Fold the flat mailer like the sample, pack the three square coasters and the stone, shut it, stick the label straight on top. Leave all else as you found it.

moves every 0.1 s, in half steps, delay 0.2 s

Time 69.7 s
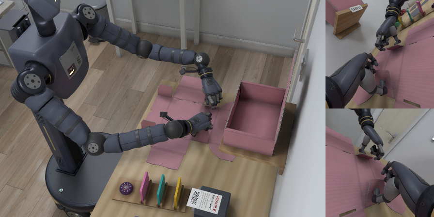C548 R523820509532592524573460556031t517515607i516578607m506544574r490540566l479539560e415791471 L533820537511592461476540588030t517485607i516422608m506456575r490460566l479461560e457793615

R505514503496500503500 L501514496504500501500
Rt499500500 Lt499500500
Lt499500500
R497496496 L501498504
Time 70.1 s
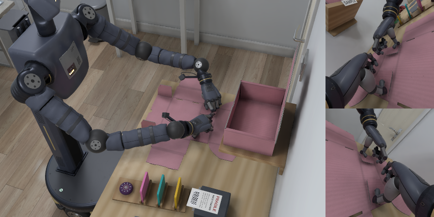C548 R524826511529593521574464557031t516515607i516578607m506544574r490540566l479539560e416791474 L532825535509593465476536590031t516485607i516422608m506456575r490460566l479461560e456794612

R488468484498498502500 L501470520502502500500
R473440467497496505500t500501499 L500438542506504501500
R457430451493492509500 L495428565512508502500
R440442442490488514500 L489442582517512504500
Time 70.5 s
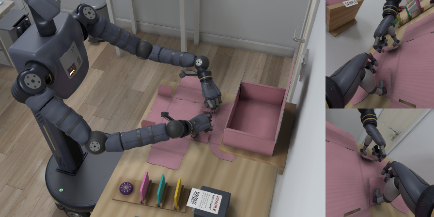C548 R523821509527594521574466558031t515515607i516578607m506544574r490540566l479539560e415791472 L532821538509594467476535591030t515484607i516422608m506456575r490460566l479461560e457793614

R428464433488484516500 L487464595517516504500
R422486430490484514500t501500500 L484486603517516504500
R418498428491484511500e449492436 L480500608514516502500
R414504429491484511500 L478504608514514502500
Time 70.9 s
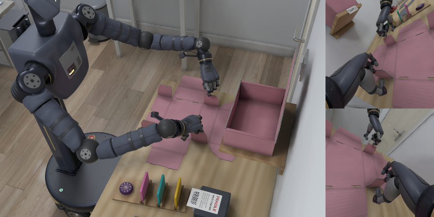C548 R509811496518597515571477566030t515516607i516578607m506544574r490540566l479539560e411787460 L530811556505597477484523596030t515484607i516422608m506456575r490460566l479461560e459787625

R414508429489484512500 L476506606514514502500
R416514431491484509500 L478512604512516502500
R425534436493486507500 L481534597510514503500
R436552446495488507500 L485550583508510501500
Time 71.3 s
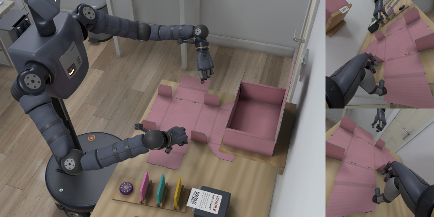C548 R491812480509599509565487575030t516516607i516578607m506544574r490540566l479539560e399786447 L525812579502599487495513599030t515484607i516422608m506456575r490460566l479461560e456785638

R461538467 L491540550504506501500
R486514488
hold
hold
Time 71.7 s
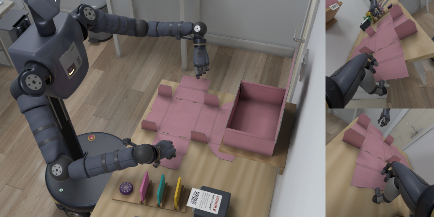C548 R480820471506600507560491580030t516516607i516578607m506544574r490540566l479539560e388787441 L522820594500600491501509600030t515485607i516422608m506456575r490460566l479461560e452784646

hold
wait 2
R500498500 L500498498
hold
L498498500
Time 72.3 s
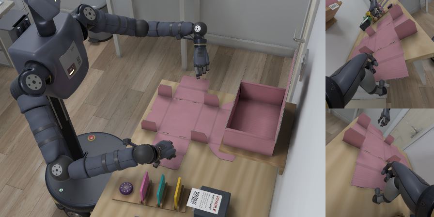C548 R480820471505600507560491580030t516516607i516578607m506544574r490540566l479539560e388787441 L522820594500600491501509600030t515485607i516422608m506456575r490460566l479461560e452784646

hold
hold
R500528502 L500528498e498504500
R503554504 L499554496
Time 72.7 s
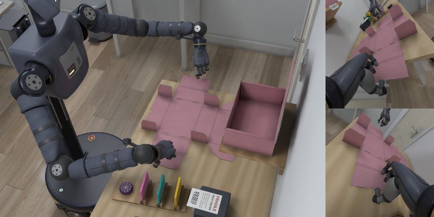C548 R480820471505600507560491580030t516516607i516578607m506544574r490540566l479539560e388787441 L521820594500600491501509600030t515485607i516422608m506456575r490460566l479461560e452784646

R501556506 L499556494
R503538508 L499540494
R504520512 L496520488
R504504518 L492502483
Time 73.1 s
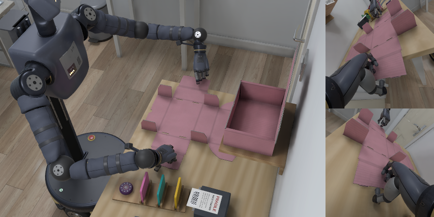C548 R480829472505600507560491580030t516516607i516578607m506544574r490540566l479539560e388790443 L522829593500600491501509600030t515485607i516422608m506456575r490460566l479461560e451786645

R504486516t500499500 L494482485
R504466514 L498464488t501499499
R506454515 L496454484t502497499
R507452521t501503499 L491454479
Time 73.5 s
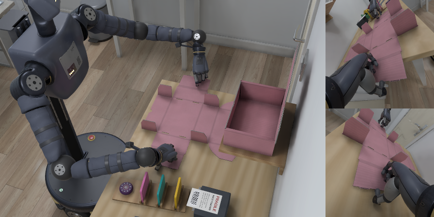C548 R481828474505600506560492580032t515514608i516578607m506544574r490540566l479539560e389790444 L521828591500600492501508600032t514486608i516422608m506456575r490460566l479461560e451787644

R508456529 L490460473t502496498
R511462535t501504498 L489464467t503496498
R514468541 L487468463t503496498
R513476539t502505498 L487478465
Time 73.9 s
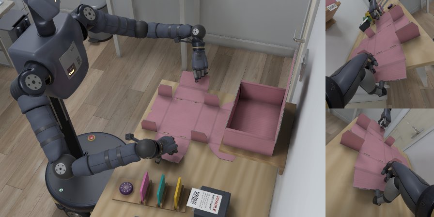C548 R482819477506600506560492580033t515513608i516578607m506544574r490540566l479539560e391788443 L520819587500600492501508600031t515485607i516422608m506456575r490460566l479461560e452785645

R504504514 L497506490
R494530483 L509530519
R489544467t501502499 L513542535t502500500
R489544467 L513540533
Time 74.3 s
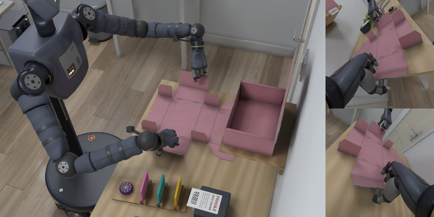C548 R483815480506600506560492580029t516517606i516578607m506544574r490540566l479539560e394787444 L519815584500600492501508600028t516482606i516422608m506456575r490460566l479461560e453785644

R492538471506500497500 L511520525t502501500
R494528473509500493500 L507494509
R495516480t500499500 L490478469502500498500t500501500
Rt499497501 L472478425504500499500t499501500
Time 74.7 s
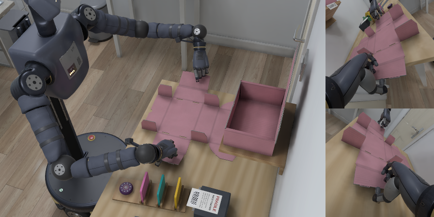C548 R481823473506599509559489580027t517519606i516578607m506544574r490540566l479539560e390789443 L521821590499600491501509600028t518482606i516422608m506456575r490460566l479461560e452785645

L464492398508500501500t498501500
L463504392508500501500
L461512392508500499500t499501500
L462516396508500499500
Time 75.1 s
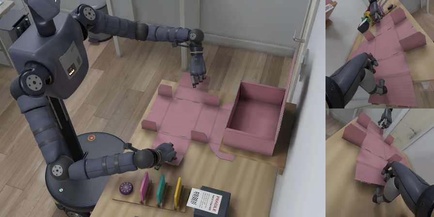C548 R481824471508599511559487579030t516516607i516578607m506544574r490540566l479539560e388790443 L516818574500600495501505600029t517483607i516422608m506456575r490460566l479461560e453786641

L462530400
L468544412
L478550440500500500500
L490542471
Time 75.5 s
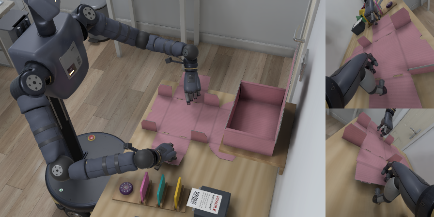C548 R481824471508599511559487579030t516516607i516578607m506544574r490540566l479539560e388790443 L508823553500600500501500600030t516484607i516422608m506456575r490460566l479461560e455791630

L497526492
hold
hold
hold
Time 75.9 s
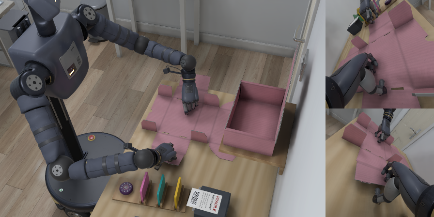C548 R481824471508599510559487579030t516516607i516578607m506544574r490540566l479539560e388790443 L506830547500600500501500600029t516484607i516422607m506456575r490460566l479461560e454794624

hold
R506510515
R512516531502500500500 Li499500500
R515502536504500497500
R513478535504500497500
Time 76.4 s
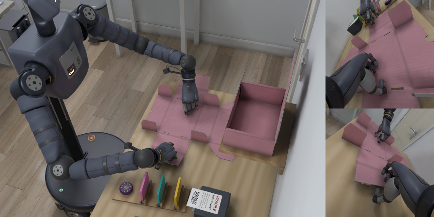C548 R482826474508599511559486580030t516516607i516578607m506544574r490540566l479539560e388790443 L506830547500600500501500600029t516484607i516422607m506456575r490460566l479461560e454794625

R510450531505500495500
R510434531509500493500 Lt500501501
R513428537511500492500
R516434544511500492500 Li499499501
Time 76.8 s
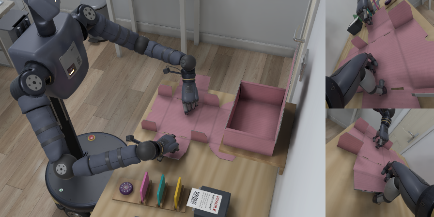C548 R484819481511598515559482579030t516516607i516578607m506544574r490540566l479539560e390791445 L506830547500600500501500600029t516484607i516422607m506456575r490460566l479461560e454794625

R519440552513500490500
R522448556513500490500
R522454562511500492500e524498517
R523464567511500492500e527500521
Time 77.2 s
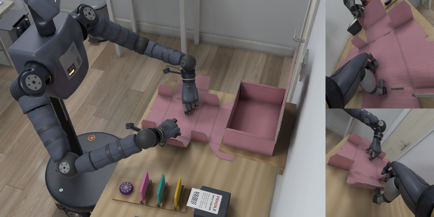C548 R488805491517596523557471577031t516516607i516578607m506544574r490540566l479539560e394790446 L506830547500600500501500600030t516484607i516422608m506456575r490460566l479461560e454794625

R526478573511500492500
R527490577509500493500t501502499 Lt501501500
R529498577509500493500
R523504565509500493500
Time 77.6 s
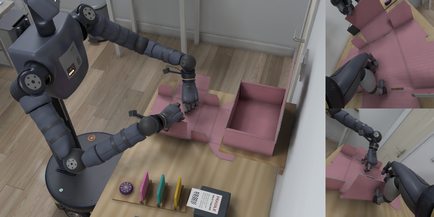C548 R493798506523593530555462574031t515515607i516578607m506544575r490540566l478539560e399790451 L506830547500600500501500600030t516484607i516422608m506456575r490460566l479461560e454794625

R503502504500500500500
R479498436489502508500
R468504399484502512500t500499500
R466520398482500515500 Li500499500
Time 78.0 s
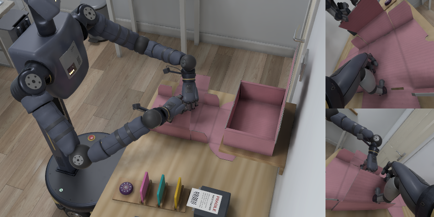C548 R495798512524592532554460574029t516517606i516578607m506544574r490540566l478539560e403792457 L506830547500600500501500600030t516484607i516422608m506456575r490460566l479461560e454794624

R468530401480500517500
R469526405480500517500
R475498423482500517500
R485468448484500514500m500499501 L501502506
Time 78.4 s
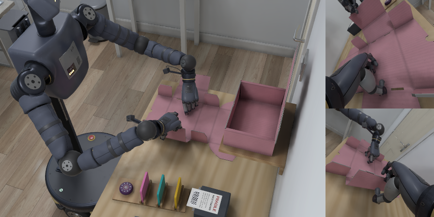C548 R487802490515597519558476578029t516517607i516578607m506544574r490540566l478539560e397787446 L506830546500600500501500600030t516484607i516422608m506456575r490460566l479461560e454794624

R499454496485500510500 L507480523
R514458543487500510500m501500500 L516456546498500500500
R525474581489498510500m500501500 L528454573494500501500i500501500
R534492598489500508500 L533472594492500501500t499499500
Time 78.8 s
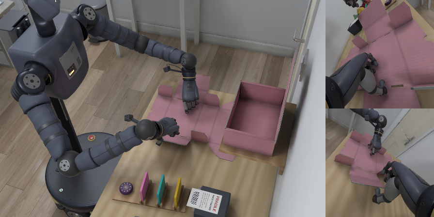C548 R485796483506600508560490580029t516517607i516578607m506543575r490540566l478539560e398780442 L507827549500600500501500600031t517485607i516421608m506456575r490460566l479461560e454793626

R534518598491500505500 L536482602492500501500
R528540587494500503500 L536482602494500499500
R524566571 L536482600494500501500
R521582564500500500500 L536482598494500501500
